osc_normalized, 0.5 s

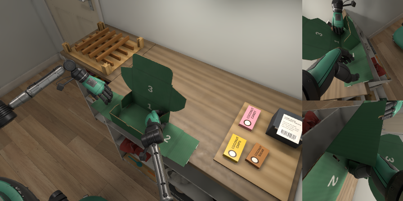R 605 -91 879, 71 -24 -66, 22 97 -11, 0, tips 14 38 124, 20 51 124, 5 51 124, -12 53 121, -28 52 109. L 539 233 899, 11 0 -99, -13 99 -1, 50, tips 15 -16 125, 21 -81 126, 4 -81 125, -13 -81 121, -27 -86 109. Base. Camera 220 -337 1610, 49 39 -78, 57 -82 -5

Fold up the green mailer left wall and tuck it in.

[0.000, 0.000, 0.000, 0.000, 0.000, 0.000, 1.00, 0.000, 0.000, 0.000, 0.000, 0.000, 0.000, 0.000, 0.000, 0.000, 0.000, 0.000, 0.000, 0.000, 0.000, 0.000, -0.456, 0.018, -0.197, 0.012, -0.751, -0.274, 0.13, 0.003, -0.010, -0.002, 0.000, 0.020, -0.006, 0.000, 0.008, -0.003, 0.000, 0.012, 0.000, 0.001, 0.028, 0.000, 0.000, 0.000, 0.000]
